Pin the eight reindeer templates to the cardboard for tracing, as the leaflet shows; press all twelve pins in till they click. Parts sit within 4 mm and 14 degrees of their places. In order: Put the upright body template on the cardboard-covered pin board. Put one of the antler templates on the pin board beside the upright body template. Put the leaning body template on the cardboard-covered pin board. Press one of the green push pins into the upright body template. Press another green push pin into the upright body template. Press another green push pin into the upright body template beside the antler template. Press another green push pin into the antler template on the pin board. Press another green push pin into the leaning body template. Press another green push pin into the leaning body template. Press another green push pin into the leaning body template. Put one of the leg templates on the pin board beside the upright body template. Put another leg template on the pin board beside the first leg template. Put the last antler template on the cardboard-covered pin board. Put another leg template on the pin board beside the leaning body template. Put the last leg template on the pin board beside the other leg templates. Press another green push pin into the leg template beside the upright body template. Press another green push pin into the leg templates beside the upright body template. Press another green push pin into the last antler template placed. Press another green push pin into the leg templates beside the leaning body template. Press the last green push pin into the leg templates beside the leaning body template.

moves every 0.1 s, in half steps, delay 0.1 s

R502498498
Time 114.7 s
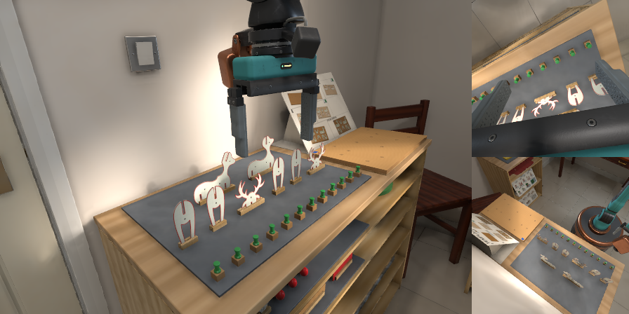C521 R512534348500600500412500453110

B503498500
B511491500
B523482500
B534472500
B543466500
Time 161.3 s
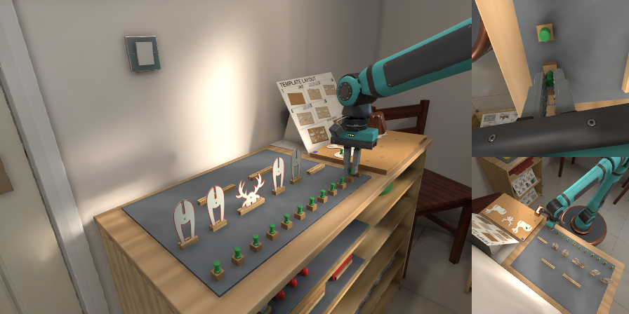C521 R577582429500600500425500566011

R521450557
R535474594
R545492620
R550502629
R552504629
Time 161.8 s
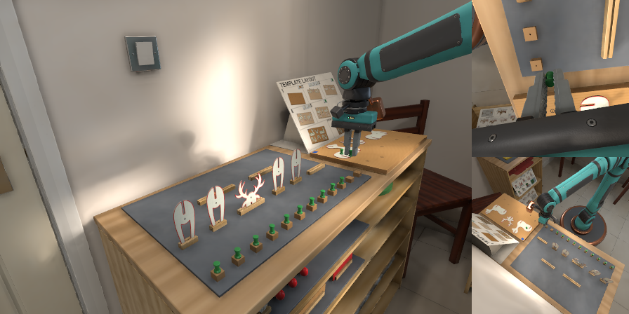C521 R583576447500600499425500566011

R552506629
R552506631
R552506631
R552506631
R547512617
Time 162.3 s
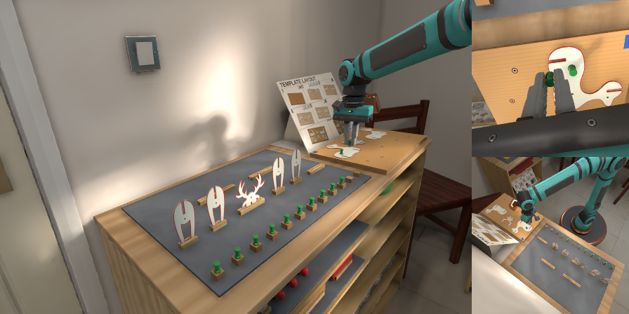C521 R593578473500600499425501566011

R533528584
R519536547
R507528518
hold
hold
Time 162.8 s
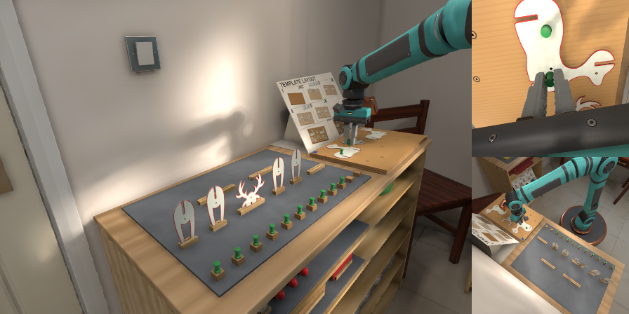C521 R597583485500600499425500566011

hold
hold
hold
hold
R498498496
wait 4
R500500498
R498504496
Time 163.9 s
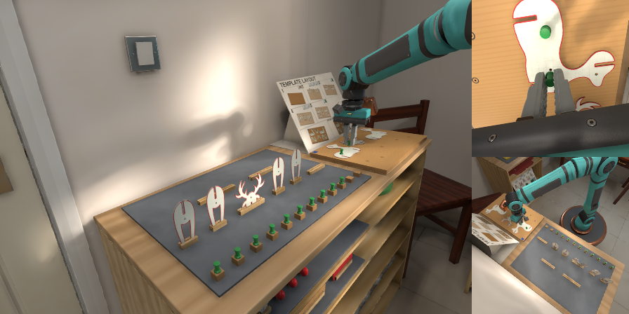C521 R597583485500600500425500566011

R498508496
R498510496
R500512498
R500512498
R500514498
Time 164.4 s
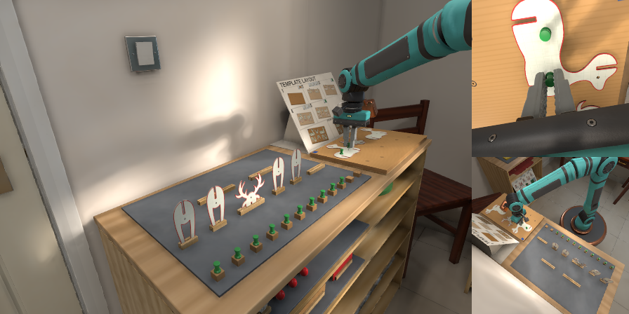C521 R597586485500600500425500566011

R500514498
R500516498
R500518498
R500514498
R500504498
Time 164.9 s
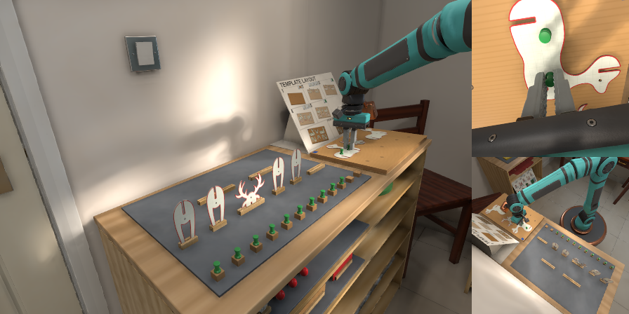C521 R597588485500600500425500566011

R500498498
hold
hold
R500498498502500500515
hold
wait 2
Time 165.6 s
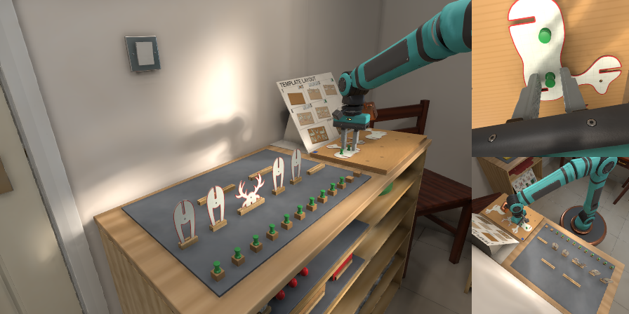C521 R597588485500600500425500566026

R500492496
R498470494
R495448486
R477446451
R459460412
R443480379
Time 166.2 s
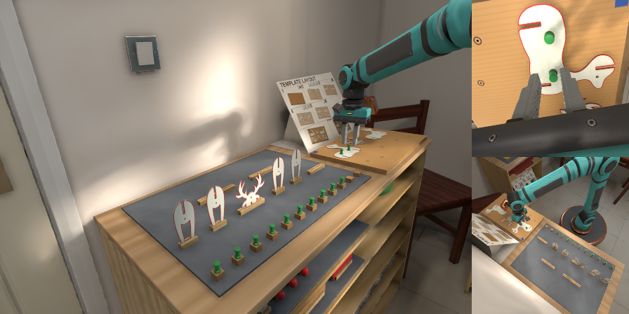C521 R596581481500600500425500566026

R436490367
R436494365
R436496363
R436496363
R438496361
